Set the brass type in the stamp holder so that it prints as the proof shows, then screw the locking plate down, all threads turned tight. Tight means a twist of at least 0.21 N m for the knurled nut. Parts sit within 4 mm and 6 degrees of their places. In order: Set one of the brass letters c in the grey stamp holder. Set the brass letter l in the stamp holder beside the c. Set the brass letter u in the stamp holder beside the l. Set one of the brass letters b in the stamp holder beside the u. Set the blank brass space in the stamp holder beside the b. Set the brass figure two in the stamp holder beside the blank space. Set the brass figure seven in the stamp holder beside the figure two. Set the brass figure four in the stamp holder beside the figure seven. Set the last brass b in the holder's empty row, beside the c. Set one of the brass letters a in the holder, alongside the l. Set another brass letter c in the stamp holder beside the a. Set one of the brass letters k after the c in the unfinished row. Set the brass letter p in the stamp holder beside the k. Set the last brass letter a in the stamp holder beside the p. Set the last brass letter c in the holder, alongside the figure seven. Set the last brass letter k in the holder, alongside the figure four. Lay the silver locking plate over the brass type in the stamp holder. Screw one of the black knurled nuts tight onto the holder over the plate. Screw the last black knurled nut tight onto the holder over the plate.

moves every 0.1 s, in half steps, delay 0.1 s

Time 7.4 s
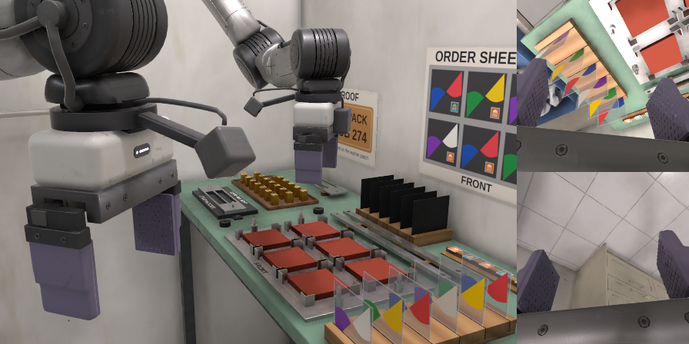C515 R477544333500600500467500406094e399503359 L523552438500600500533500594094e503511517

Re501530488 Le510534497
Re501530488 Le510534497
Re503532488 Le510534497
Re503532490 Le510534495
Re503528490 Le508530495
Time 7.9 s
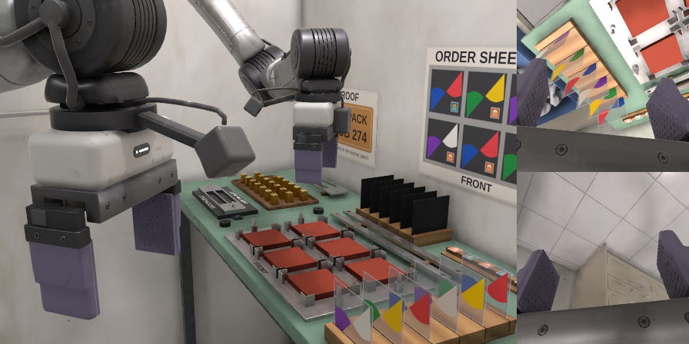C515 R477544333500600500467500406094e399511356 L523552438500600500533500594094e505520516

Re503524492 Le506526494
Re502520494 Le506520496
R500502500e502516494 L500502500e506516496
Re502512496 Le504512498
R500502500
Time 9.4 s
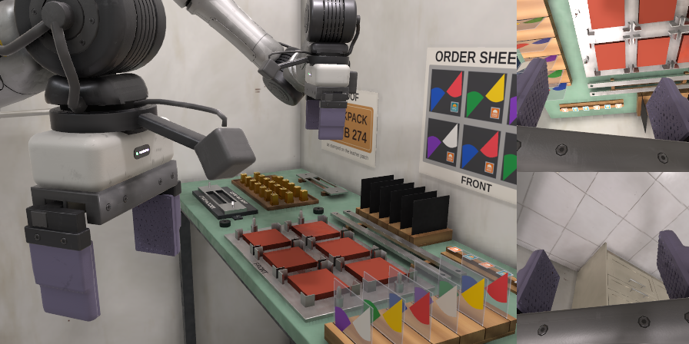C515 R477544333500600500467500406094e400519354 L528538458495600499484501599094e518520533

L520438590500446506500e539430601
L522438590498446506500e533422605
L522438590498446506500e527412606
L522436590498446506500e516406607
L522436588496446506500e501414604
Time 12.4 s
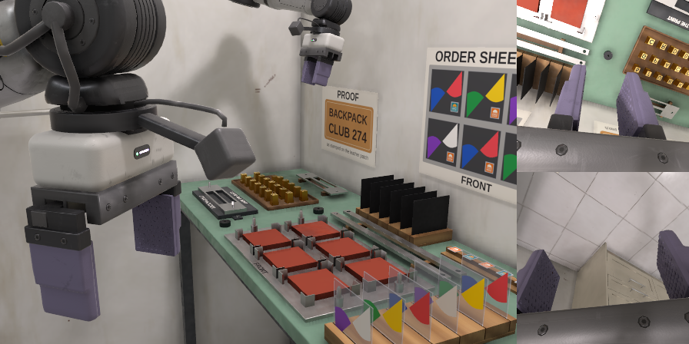C515 R477544333500600500467500406094e400519354 L531529551476596487452500588032e491464618

L467596544500582502500
L469596544500582504500
L469594544500580504500
L469594546502580502500
L469594546502580502500
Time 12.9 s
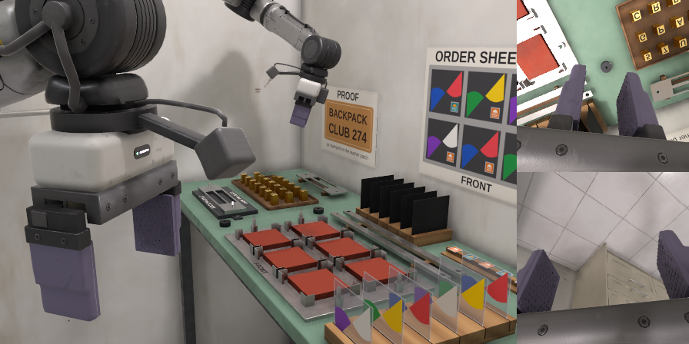C515 R477544333500600500467500406094e400519354 L522554563470595507523500597032e491472617

L471594546502580502500e503530492
L471594546502580502500
L473592546502580500500
L471592546502576502500
L469590544502554502500
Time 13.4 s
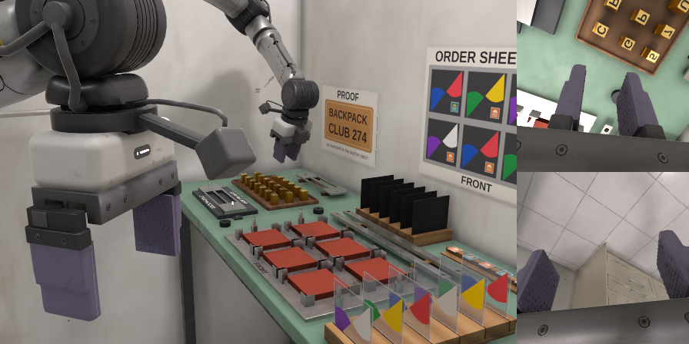C515 R477544333500600500467500406094e400519354 L515580575481594527583500556032e491481615

L469584542502530500500
L471568538500512498500
L476548532
L487524517
L496508504
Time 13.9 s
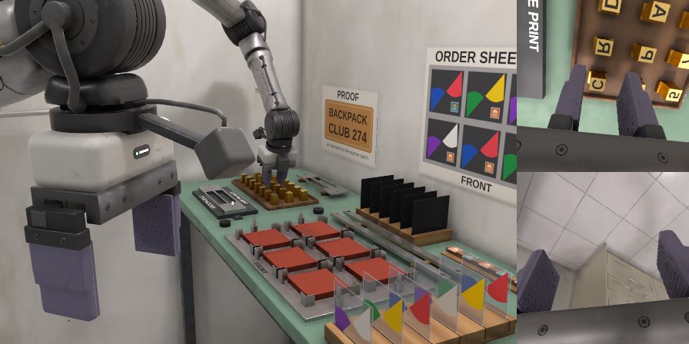C515 R477544333500600500467500406094e400519354 L507598585487594531592500538032e488488613

hold
hold
L500516500
L500534500
L498538498
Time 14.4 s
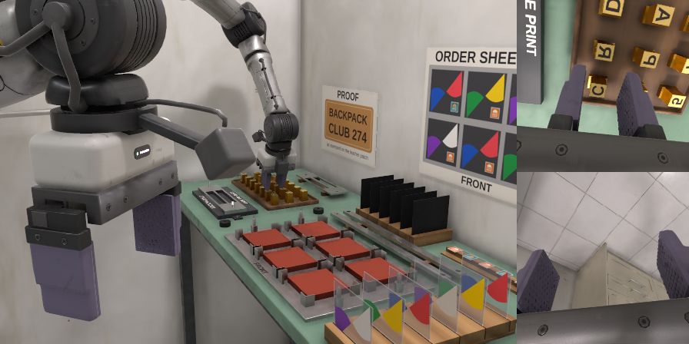C515 R477544333500600500467500406094e400519354 L507600586487594531592500539032e488490613

L500530500
L500516502
L500506500
hold
L500500500500500500468
hold
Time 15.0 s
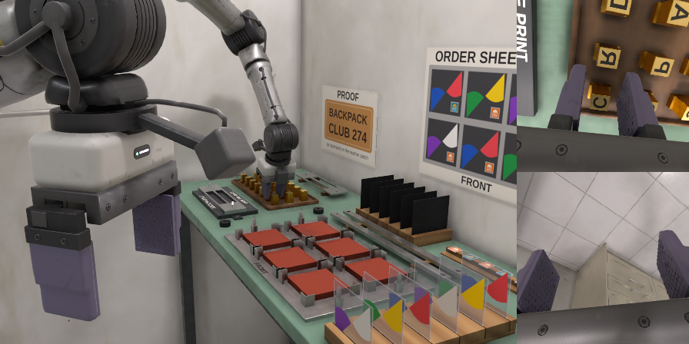C515 R477544333500600500467500406094e400519354 L507606585487594531592500539032e488495610

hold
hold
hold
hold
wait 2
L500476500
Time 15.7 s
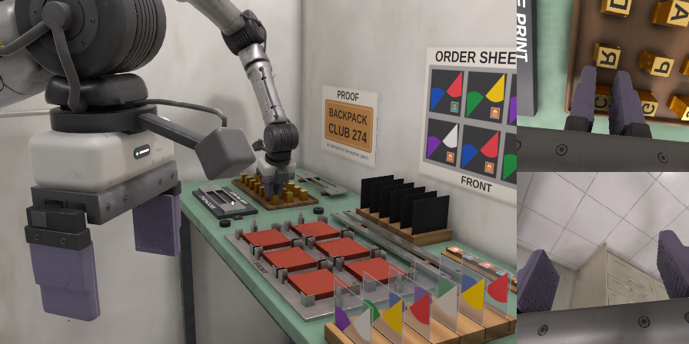C515 R477544333500600500467500406094e400519354 L507606585487594531592500539016e488495610

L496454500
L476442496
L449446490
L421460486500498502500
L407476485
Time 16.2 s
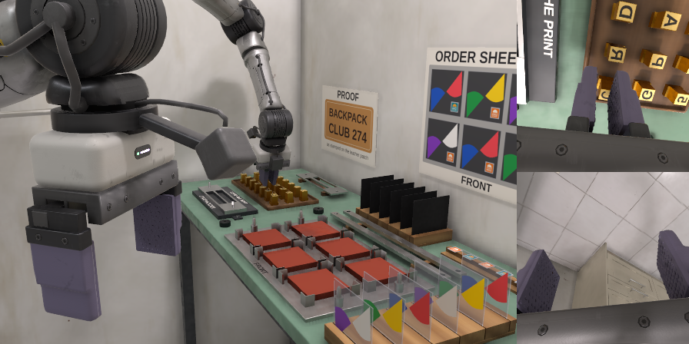C515 R477544333500600500467500406094e400519354 L502595584487594531592500539010e487486615

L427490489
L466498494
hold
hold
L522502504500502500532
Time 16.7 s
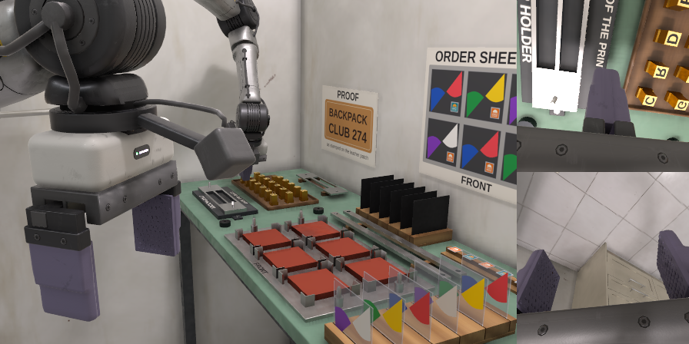C515 R477544333500600500467500406094e400519354 L488592582486594531592500539000e484484617

L546506507
L567516511500504500500
L573524511500504500500
L565524511502504500500
L552522508502504498500
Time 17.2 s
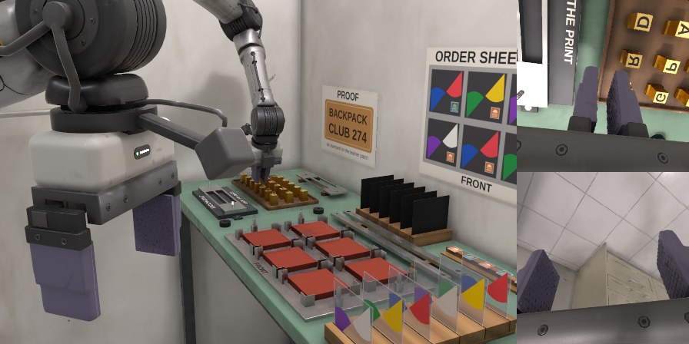C515 R477544333500600500467500406094e400519354 L500595584487594531593501537017e486486615

L528514506
hold
L500500502500500500500
hold
L500502500
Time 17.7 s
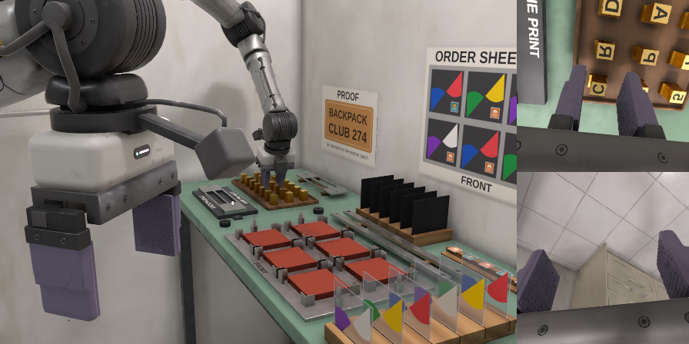C515 R477544333500600500467500406094e400519354 L507598585488594532593500536032e488489613

L498516500
L498532500
L498536498
L500530498
L502518500
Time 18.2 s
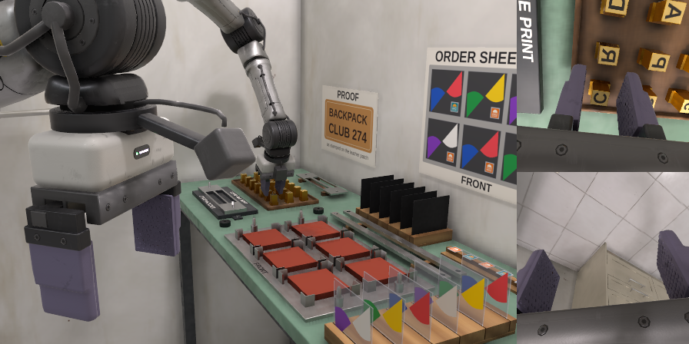C515 R477544333500600500467500406094e400519354 L507604585488594532593500536032e488493611

L500506500
hold
L500498502500500500468
hold
L500500500
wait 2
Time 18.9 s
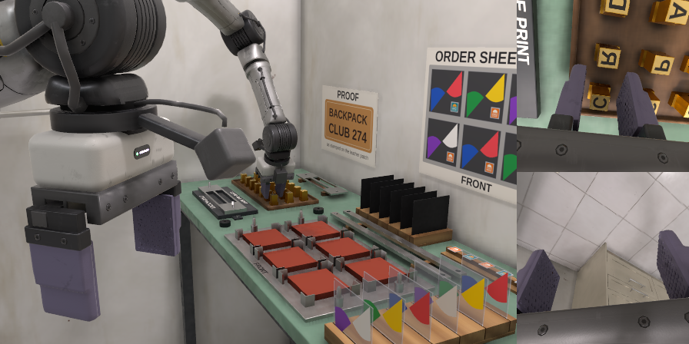C515 R477544333500600500467500406094e400519354 L507606585488594532593500536032e487495610

hold
hold
hold
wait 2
L500476500
L496454500
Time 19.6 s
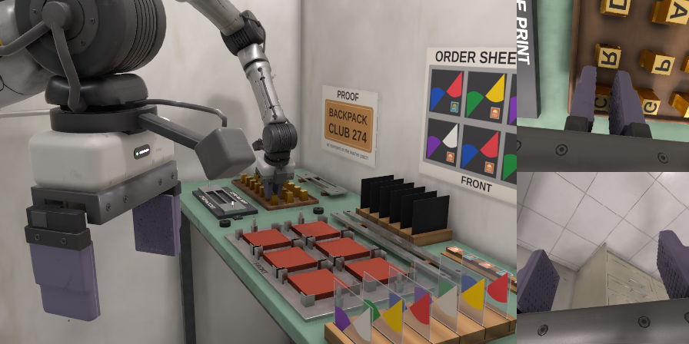C515 R477544333500600500467500406094e400519354 L507606585488594532593500536016e487495610

L476442496
L448446492500498500500
L421460488500496500500
L407476485500496502500
L401488483500496502500
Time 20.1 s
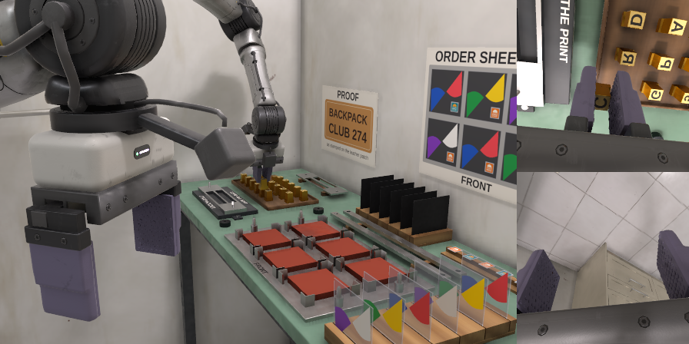C515 R477544333500600500467500406094e400519354 L497593584488594532593499537016e485485616

L403498483500496500500
L409508486500496500500
L423518487
L455528489
L485534491
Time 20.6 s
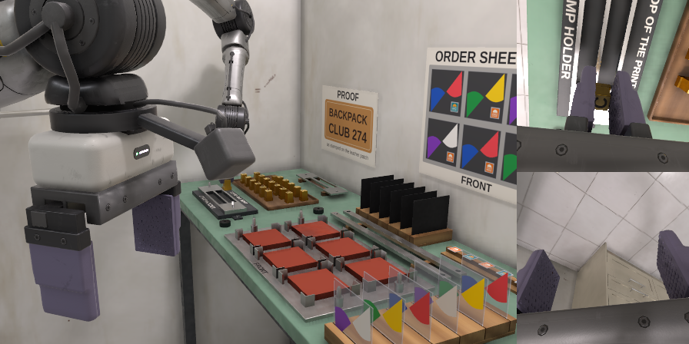C515 R477544333500600500467500406094e400519354 L473593580487594532592500540016e481487617

L502532494
L504524496
L502512498
hold
hold
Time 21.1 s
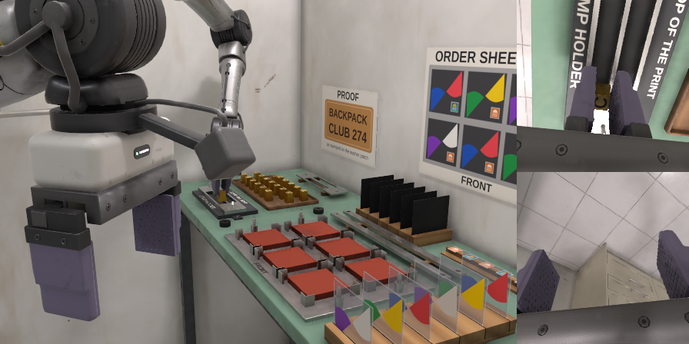C515 R477544333500600500467500406094e400519354 L471600578486594532592500540016e479493615

hold
L500502500500498500500
L500506500
L500510500
L500512498
L500512498
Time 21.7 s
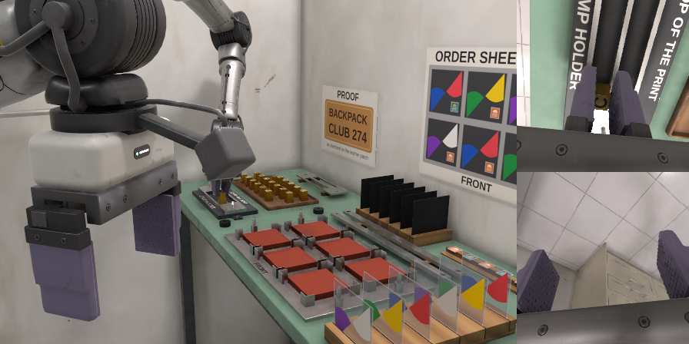C515 R477544333500600500467500406094e400519354 L471602578486594531591500540016e479494614

L502510496
L502506496
L502502496
hold
hold
hold
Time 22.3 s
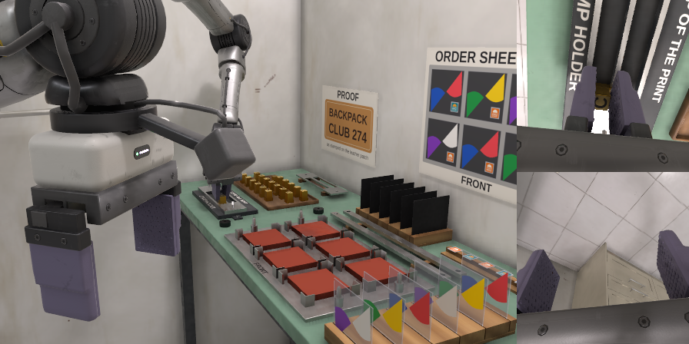C515 R477544333500600500467500406094e400519354 L471604578486594532591500540016e479496613

hold
L500502498498500500510
L500502498498500500503
L500500498
hold
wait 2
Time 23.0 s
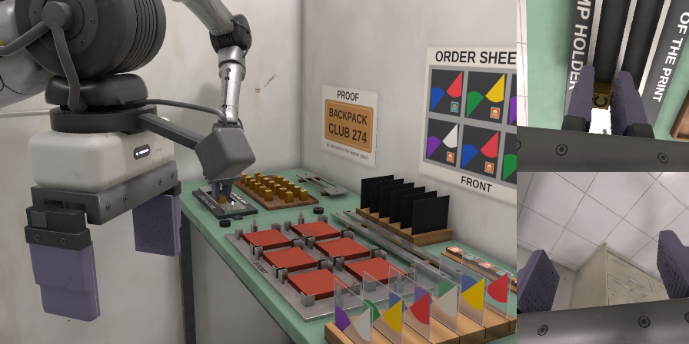C515 R477544333500600500467500406094e400519354 L471604577486594531592500540019e479496614

hold
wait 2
L500478500
L502458506500500500513
L510454533
L518464561
